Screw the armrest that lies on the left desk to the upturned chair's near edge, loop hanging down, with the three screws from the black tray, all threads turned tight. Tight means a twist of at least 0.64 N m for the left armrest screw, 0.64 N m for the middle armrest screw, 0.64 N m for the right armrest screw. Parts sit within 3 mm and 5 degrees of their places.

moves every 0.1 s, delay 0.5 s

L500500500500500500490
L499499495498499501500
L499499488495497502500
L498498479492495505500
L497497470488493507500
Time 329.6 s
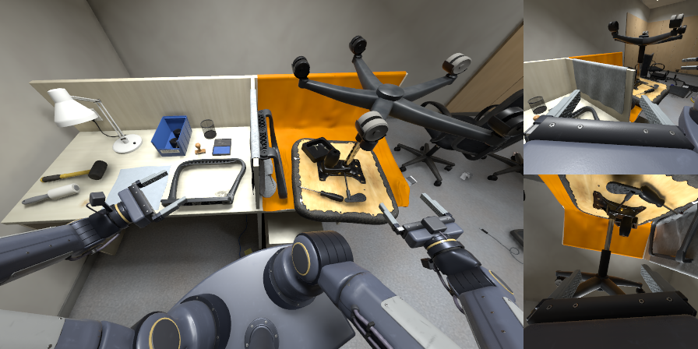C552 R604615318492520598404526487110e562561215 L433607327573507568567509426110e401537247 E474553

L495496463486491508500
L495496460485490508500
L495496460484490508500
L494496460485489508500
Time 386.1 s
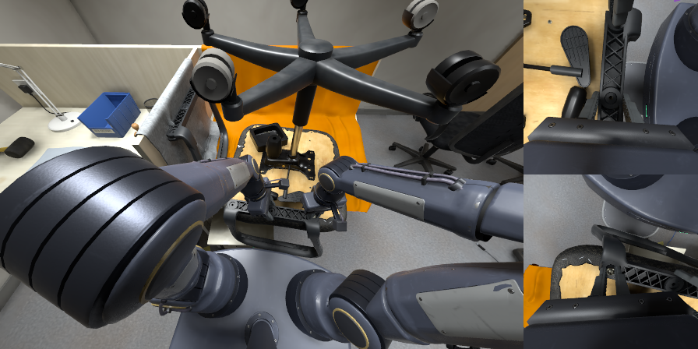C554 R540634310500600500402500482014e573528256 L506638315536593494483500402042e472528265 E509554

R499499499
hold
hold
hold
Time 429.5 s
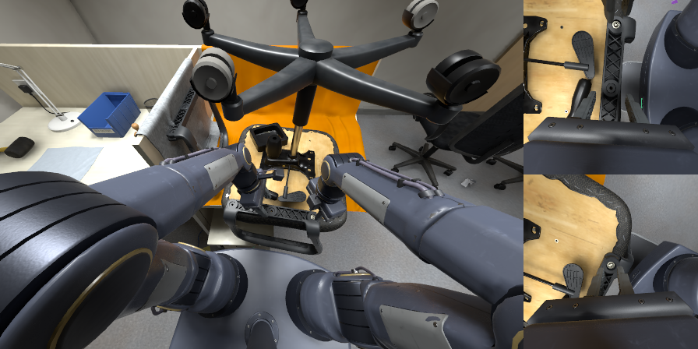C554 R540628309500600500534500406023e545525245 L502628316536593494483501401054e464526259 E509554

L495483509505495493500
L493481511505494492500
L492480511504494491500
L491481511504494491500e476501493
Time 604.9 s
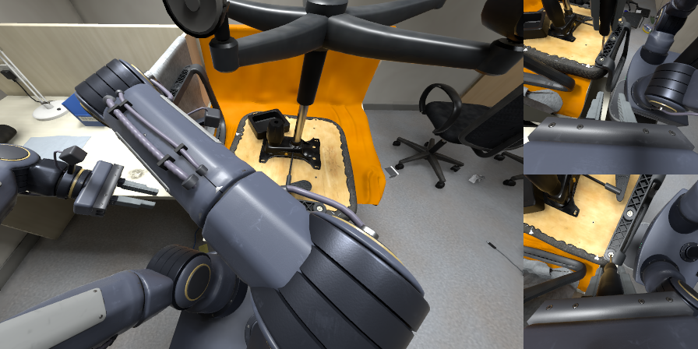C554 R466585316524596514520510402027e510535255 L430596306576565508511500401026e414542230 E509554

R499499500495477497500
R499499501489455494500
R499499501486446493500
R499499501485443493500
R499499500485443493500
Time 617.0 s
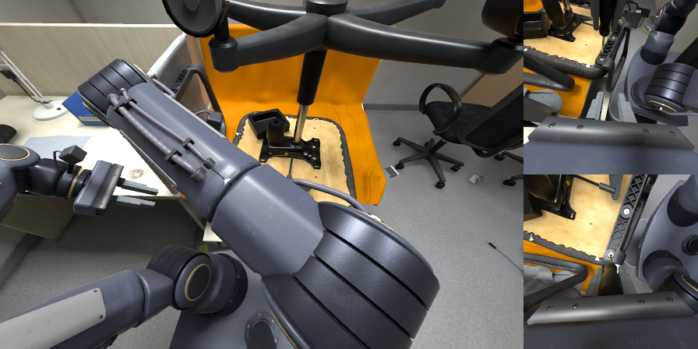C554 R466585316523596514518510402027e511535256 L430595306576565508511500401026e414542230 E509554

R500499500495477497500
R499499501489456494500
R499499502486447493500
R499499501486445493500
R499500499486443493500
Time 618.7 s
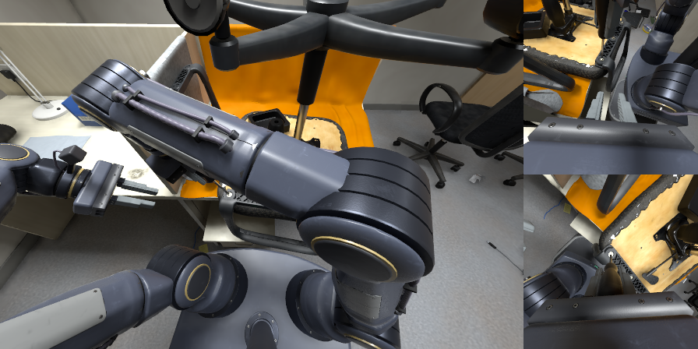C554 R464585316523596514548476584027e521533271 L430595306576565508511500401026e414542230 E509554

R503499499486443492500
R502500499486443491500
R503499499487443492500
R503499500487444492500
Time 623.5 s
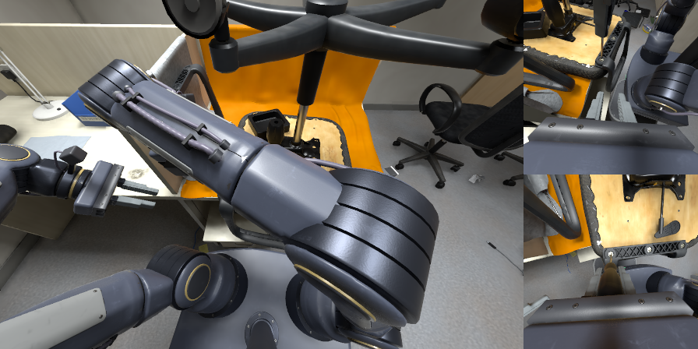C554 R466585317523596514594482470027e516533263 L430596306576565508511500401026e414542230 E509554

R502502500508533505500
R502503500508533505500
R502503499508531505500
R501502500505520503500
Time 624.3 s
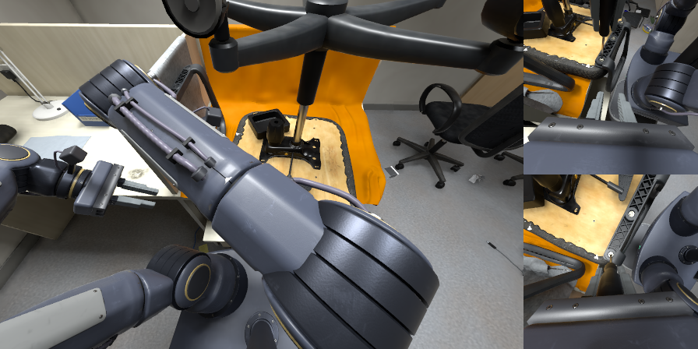C554 R466585316523596513526507404027e511535256 L430596306576565508511500401026e414542230 E509554

R501498500500496500500
R500498500495476497500
R500499501489455494500
R499500501487446492500
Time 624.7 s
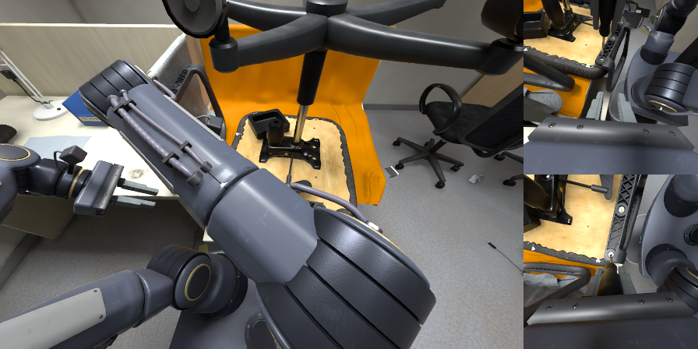C554 R466585316523596513515510402027e511535256 L430596306576565508511500401026e414542230 E509554

R499500500487444492500
R498499500486444492500
R499499499486443492500
R500500499486444493500
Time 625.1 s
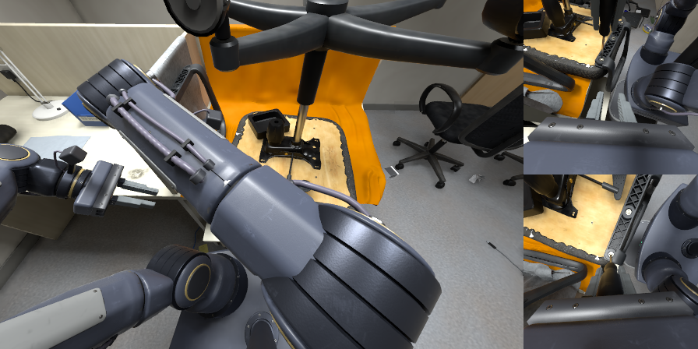C554 R466585316523596514548501412027e513534258 L430596306576565508511500401026e414542230 E509554

R500500499486443493500
R499500499486445492500
R500500498486443492500
R500500498486443492500e504501509
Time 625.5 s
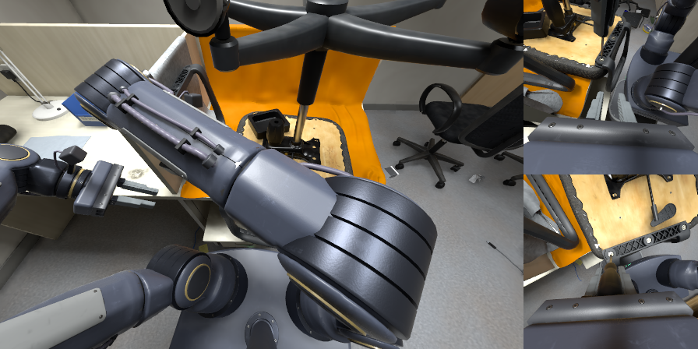C554 R465585316524596514596479480027e516534264 L430596306576565508511500401026e414542230 E509554

R501500498486444492500
R500500498486444491500
R501500497486442491500
R502499497486443492500
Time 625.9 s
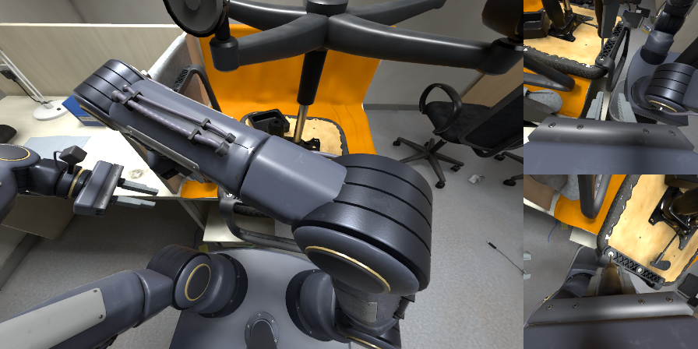C554 R465585316523596514573473563027e519533269 L430596306576565508511500401026e414542230 E509554

R503499498486444492500
R502500498486443491500
R502500498487444491500
R504499499487443492500
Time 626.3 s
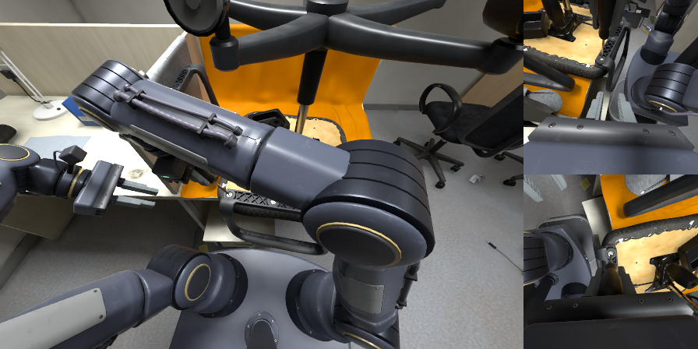C554 R464585315523596514496487599027e521534274 L430595306576565508511500401026e414542230 E509554

R504499500486443492500
R503499501486445492500
R502499501487447492500
R502500500493468495500
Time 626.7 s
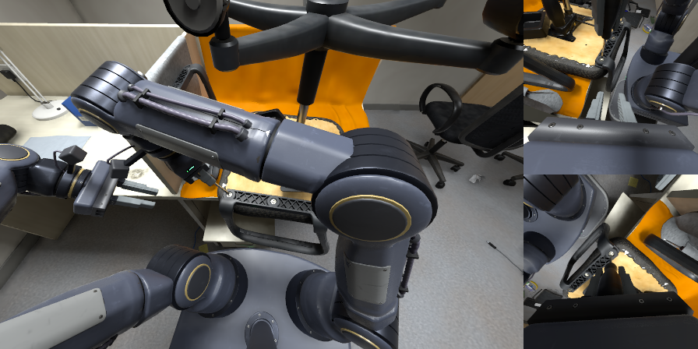C554 R465585315524596514423510563027e524535279 L430595306576565508511500401026e414542230 E509554

R501500499498488498500
hold
hold
R501502500
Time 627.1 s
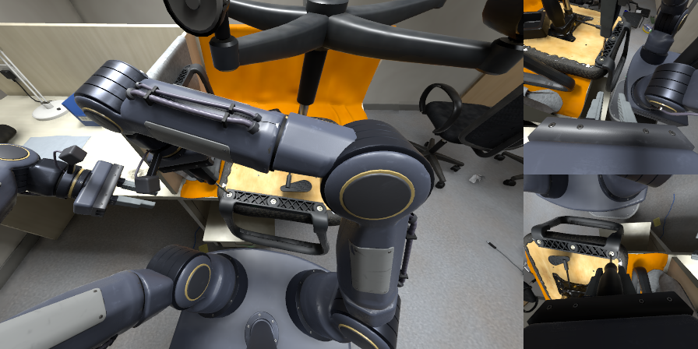C554 R466585315523596513405525481027e527536284 L430595306576565508511500401026e414542230 E509554

R503504501501503501500
R502503500504514502500
R501503500507526503500
R501503501508532504500
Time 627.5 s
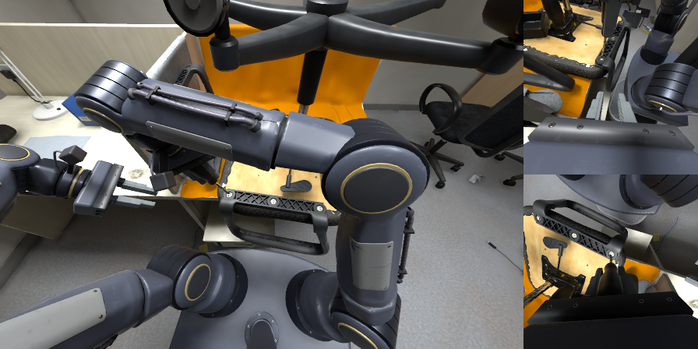C554 R466585315523596513408526471027e527536285 L430595306576565508511500401026e414542230 E509554

R501503501508533504500
R501503500509534504500
R501503500509534504500
R501503501508533504500
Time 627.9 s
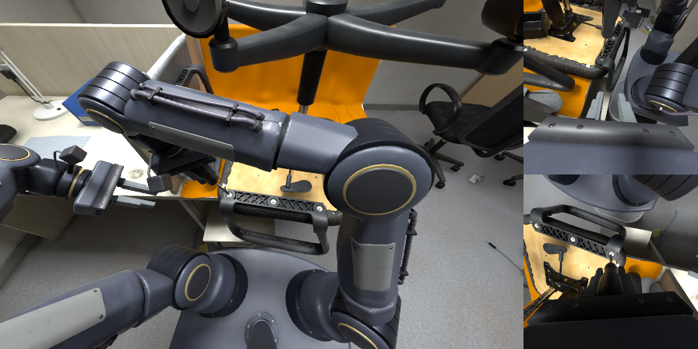C554 R466586315523596514403524491027e527536284 L430596306576565508511500401026e414542230 E509554

R501503501508533504500
R502502501508533504500
R502502501508533504500e496498490
R502503501508533504500
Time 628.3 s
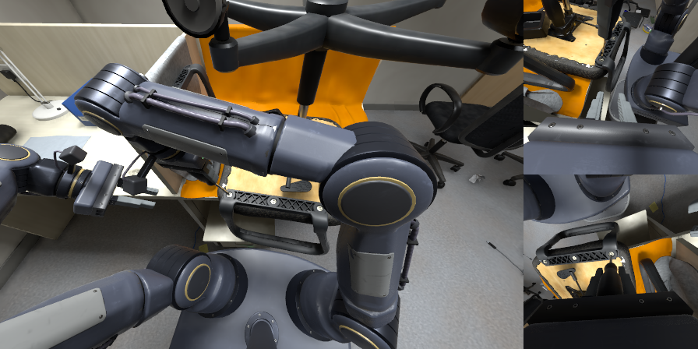C554 R465586315523596514410515541027e526535281 L430596306576565508511500401026e414542230 E509554

R502502502508534504500
R502502501508534504500
R502503501508534504500
R502502501508534504500
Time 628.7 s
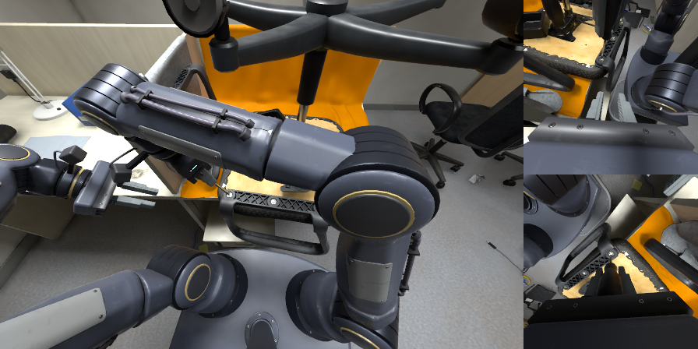C554 R465586315523596514439503580027e524534277 L430596306576565508511500401026e414542230 E509554

R502502501508533504500
R502503501508534504500
R502503501508534504500
R502502502507534504500
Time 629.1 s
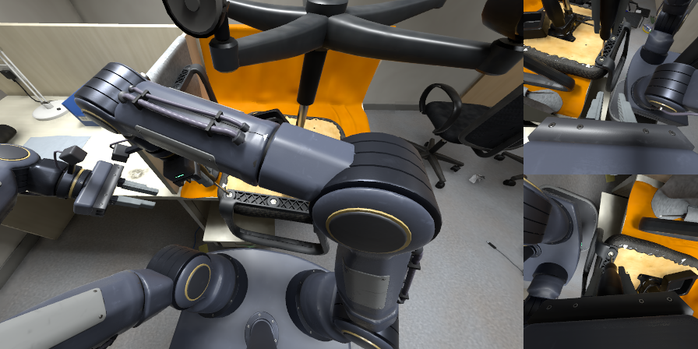C554 R465586315522596514486489598027e523534274 L430596306576565508511500401026e414542230 E509554

R502502501507533504500
R502502500508533504500
R502502501508534504500
R502502500508533504500
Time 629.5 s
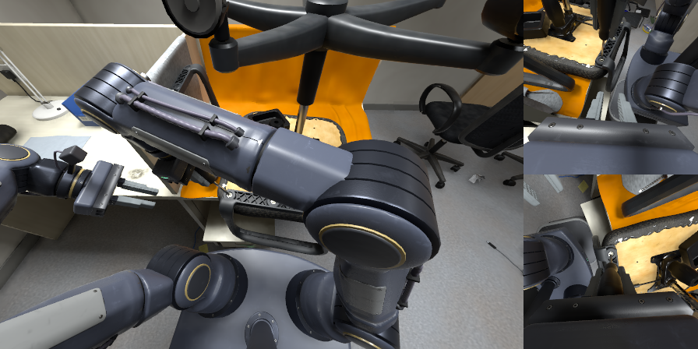C554 R465586316523596514535478591027e521533272 L430596306576565508511500401026e414542230 E509554

R503502500508534505500
R503502500508534505500
R503502501507533505500
R502502500508533504500
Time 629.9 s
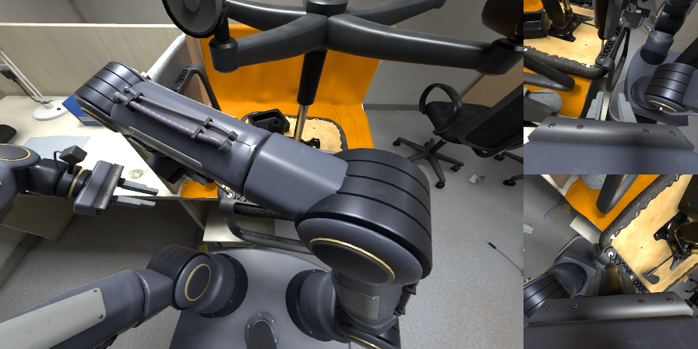C554 R465586316523596514575473561027e519534269 L430596306576565508511500401026e414542230 E509554

R503502500508533505500
R503502500508533505500
R503502500508534505500e493502490
R502503500508533504500
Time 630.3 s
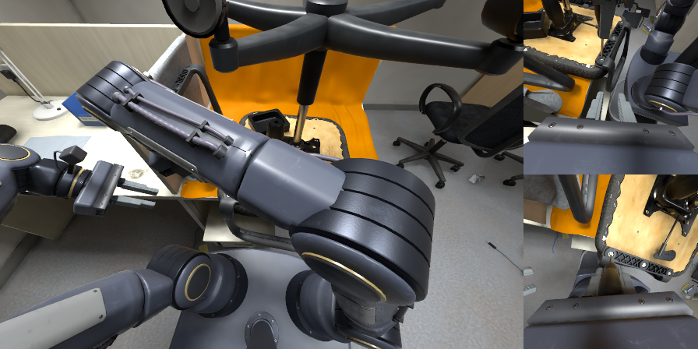C554 R465586317523596514596475514027e518533266 L430596306576565508511500401026e414542230 E509554

R502502500508533504500
R503502500508533505500
R502502500508533505500
R502502500508533505500
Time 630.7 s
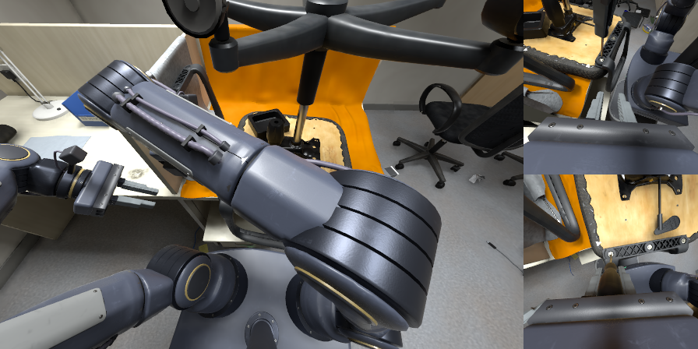C554 R466585317523596514592483464027e516534263 L430596306576565508511500401026e414542230 E509554

R502502499509534505500
R502502499509534505500
R501503499508531504500
R502502500505519503500
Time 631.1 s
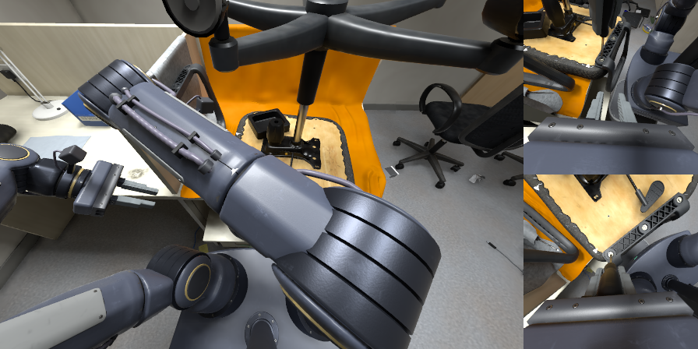C554 R466585316523596513564495424027e513534260 L430595306576565508511500401026e414542230 E509554

hold
hold
hold
R501500500
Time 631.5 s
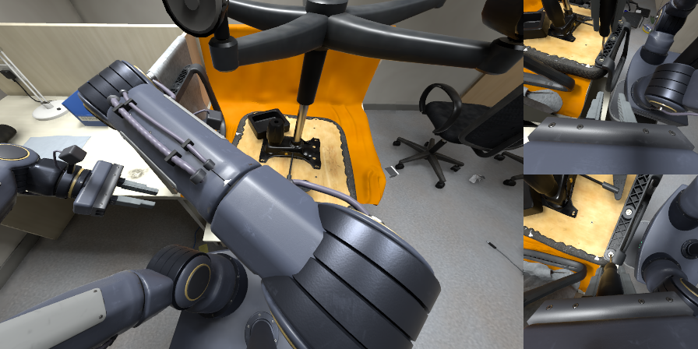C554 R466585316524596514521509403027e511535257 L430595306576565508511500401026e414542230 E509554

R499498501499497499500
R500498502494477497500
R500499501489455494500
R500499500487445493500
R499499499487443492500
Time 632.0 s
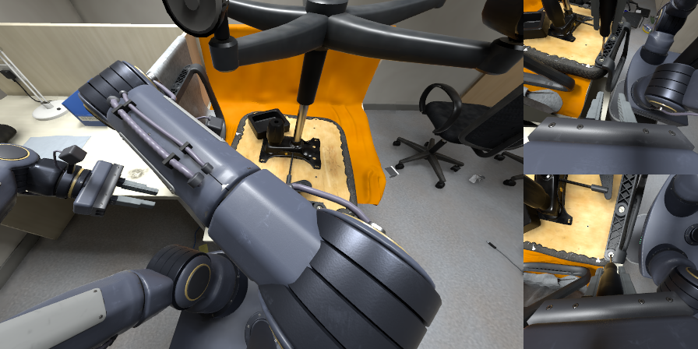C554 R466585316523596514515511402027e511535256 L430595306576565508511500401026e414542230 E509554

R499499500487444492500
R499500500486444492500
R499500500486444492500
R499500499486443492500e505499510
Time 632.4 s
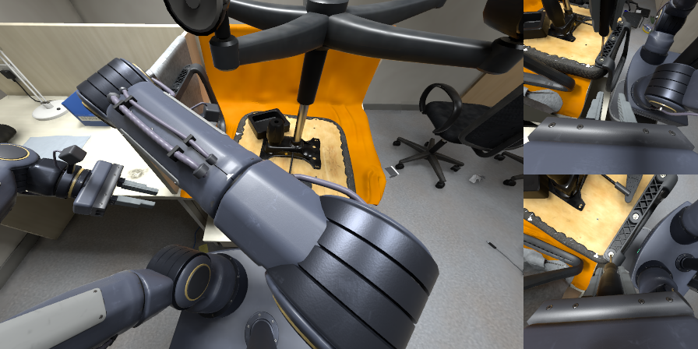C554 R466585316523596514566495425027e514534260 L430595306576565508511500401026e414542230 E509554

R500500499486444492500
R500500498486444492500
R500500498486443492500
R501500497487444492500
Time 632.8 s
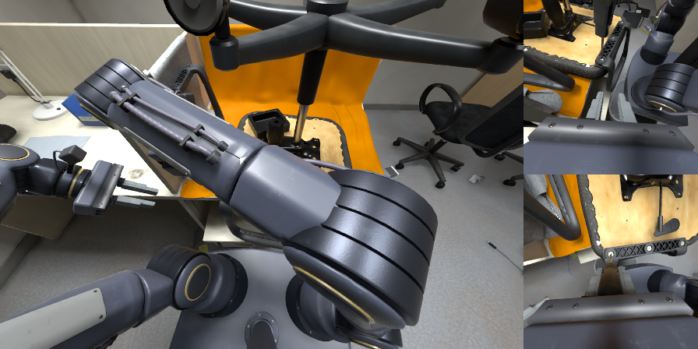C554 R465585316523596514597476502027e517534266 L430595306576565508511500401026e414542230 E509554

R501499498486444492500
R502499498486444492500
R501500498486443491500
R502500497487443491500
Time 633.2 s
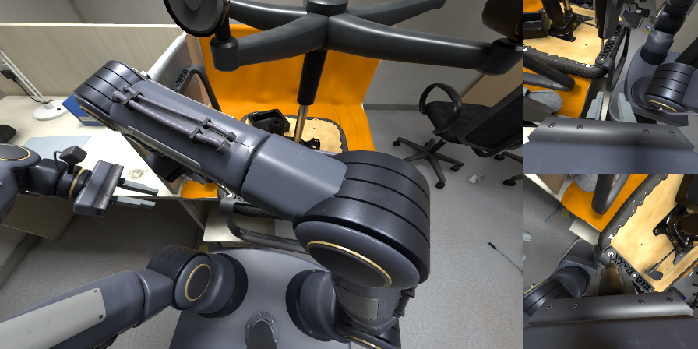C554 R464586316523596514557475578027e520533270 L430596306576565508511500401026e414542230 E509554

R502500498486443491500
R503499499486443492500
R503499500486444492500
R503499499487445492500e504502508
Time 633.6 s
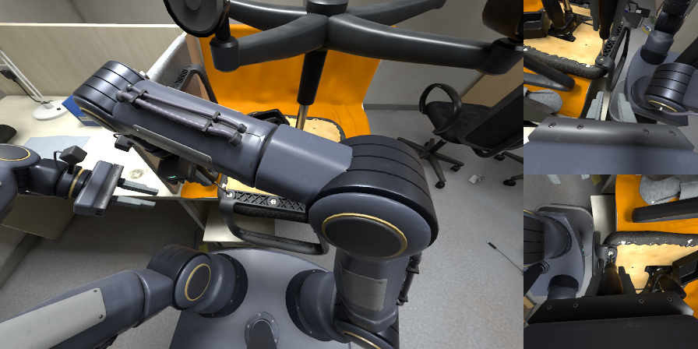C554 R465585315523596514476492597027e523534275 L430596306576565508511500401026e414542230 E509554

R503499499487444492500
R503499499488447492500
R502499501492466495500
hold
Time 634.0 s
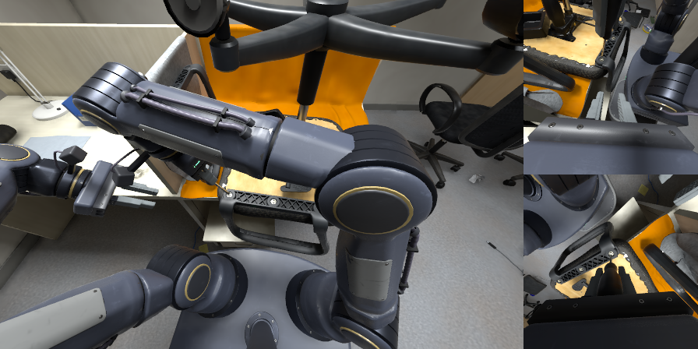C554 R465585315523596513411515544027e525535281 L430596306576565508511500401026e414542230 E509554

R501500500
R501500499501500500500
hold
hold
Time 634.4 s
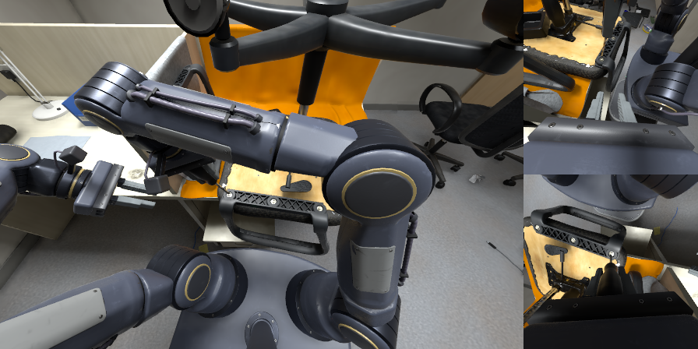C554 R466585315523596514407526473027e527536284 L430596306576565508511500401026e414542230 E509554

R502502500
R502504500501502500500
R502503500504514502500
R501503500507526503500
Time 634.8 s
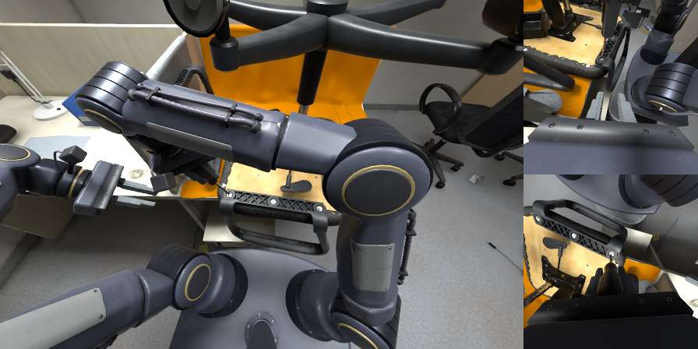C554 R466585315523596514408526471027e527536284 L430596306576565508511500401026e414542230 E509554

R501503501508532504500
R501503501508533504500
R501502501508533504500
R501502502508534504500
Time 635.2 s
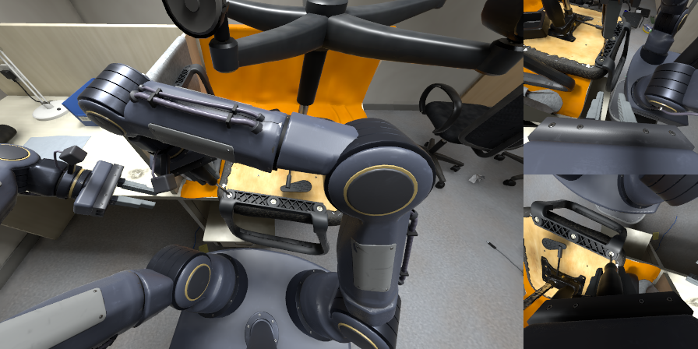C554 R466586315523596514405525480027e527535284 L430596306576565508511500401026e414542230 E509554

R501502501508533504500
R501503500509533504500
R501503501509534504500
R501502502508534504500
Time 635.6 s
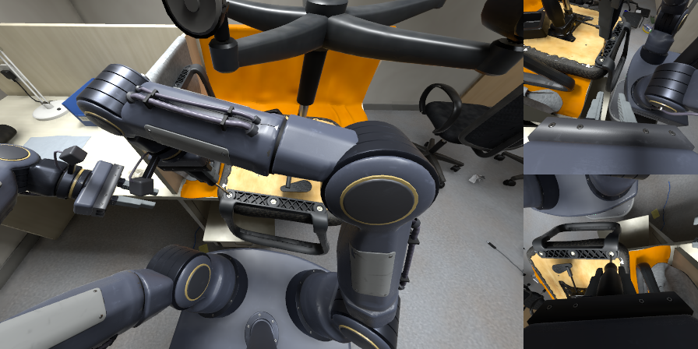C554 R465586315523596514406518529027e526535281 L430596306576565508511500401026e414542230 E509554

R502502501508533504500
R502503500509533504500
R502502501508533504500
R502502501508534504500
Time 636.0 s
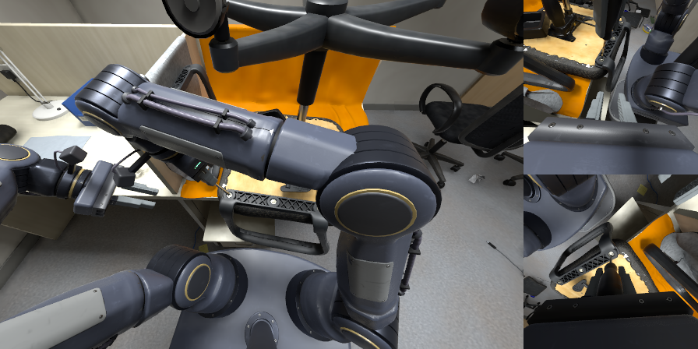C554 R465586315523596514431506572027e524534278 L430596306576565508511500401026e414542230 E509554

R502502501508534504500
R502502501508533504500
R502502502507533504500
R502502501508534504500
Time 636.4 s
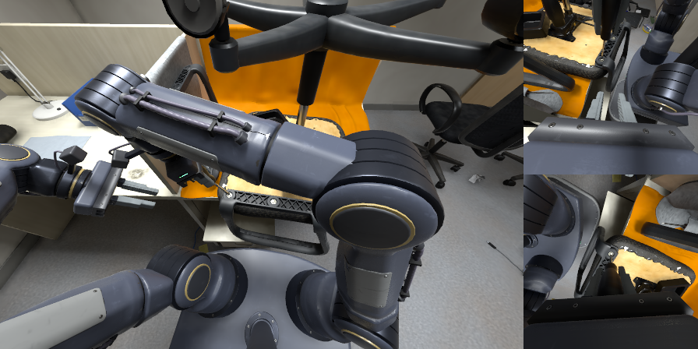C554 R465586315522596514473492596027e523534275 L430596306576565508511500401026e414542230 E509554

R502502501508534504500
R502502501508534504500
R502502500508533504500e493501491
R502502500508533504500
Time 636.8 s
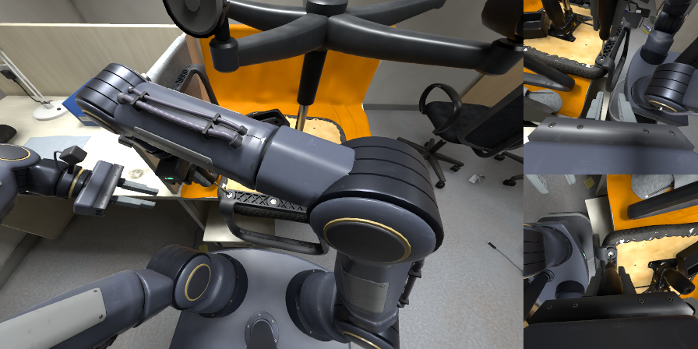C554 R465586316522596514523481596027e522533273 L430596306576565508511500401026e414542230 E509554

R502502501508534504500
R503502501507533505500
R503502501508534505500
R502502500508533504500
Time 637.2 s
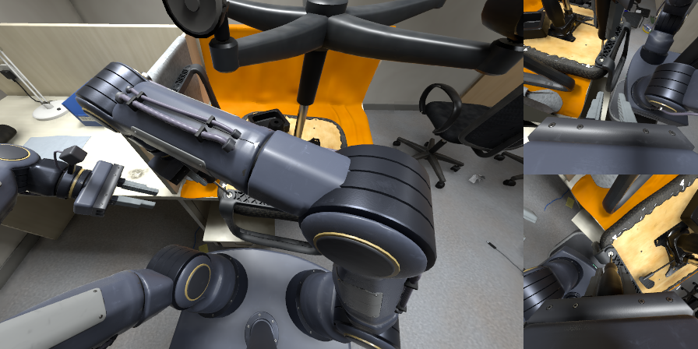C554 R465586316523596514566474570027e520533270 L430596306576565508511500401026e414542230 E509554

R502502500508534504500
R503502500508533505500
R503502500508532505500
R503502500508534505500
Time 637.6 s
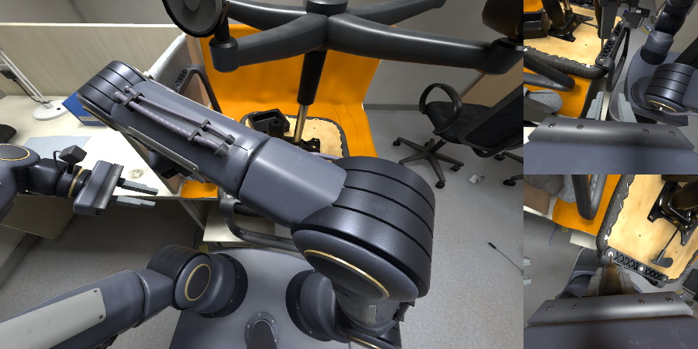C554 R465586317523596514593474527027e518533267 L430595306576565508511500401026e414542230 E509554

R502502500508533504500
R502502500508533504500
R503502500508533505500
R502502500508534505500e493502489
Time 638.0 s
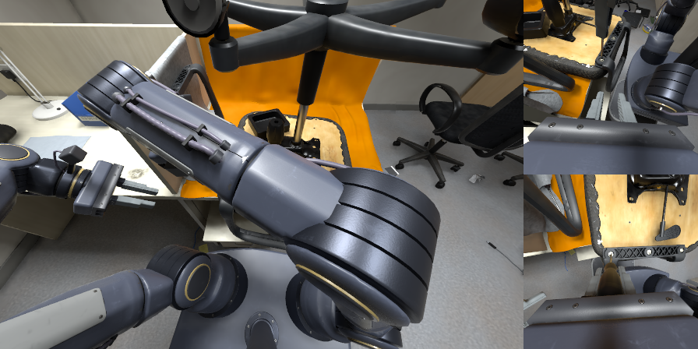C554 R466586317523596514595481476027e516533264 L430595306576565508511500401026e414542230 E509554

R502502500508534505500
R501502499509533504500
R501502499509533504500
R501502500508531504500
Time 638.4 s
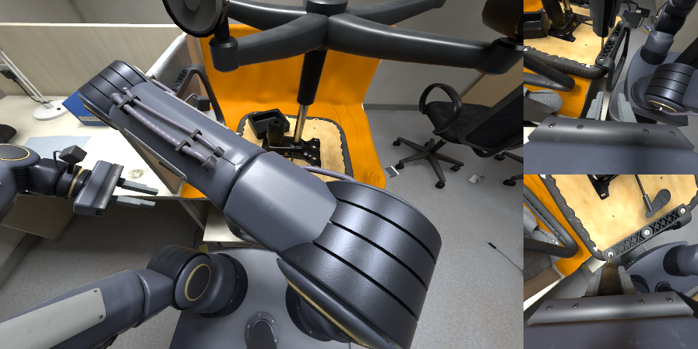C554 R466585316523596514573492432027e515534261 L430595306576565508511500401026e414542230 E509554

R502502501505520503500
hold
hold
R501502501
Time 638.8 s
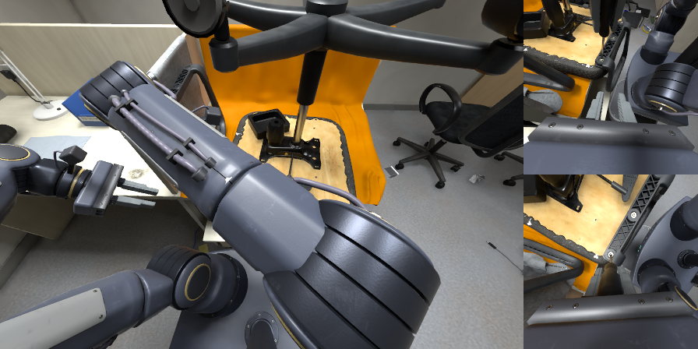C554 R466586316524596514532506405027e511535257 L430596306576565508511500401026e414542230 E509554

hold
R501500500
R501498500500496500500
R500498500495476497500
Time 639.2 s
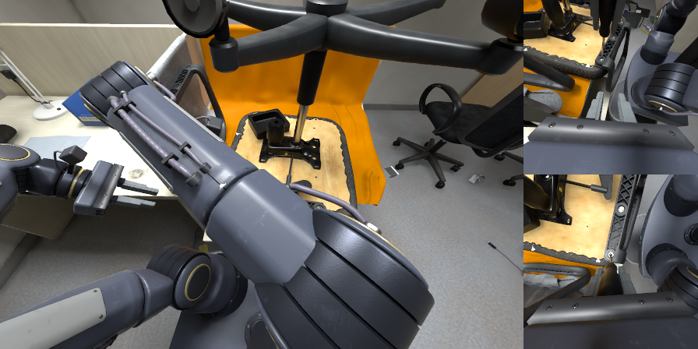C554 R466586316524596513514510402027e511535256 L430596306576565508511500401026e414542230 E509554

R500499501489455494500
R499499501487446492500
R499499501486444492500
R500500500486443492500
R499500500486443492500
R499500498487444492500
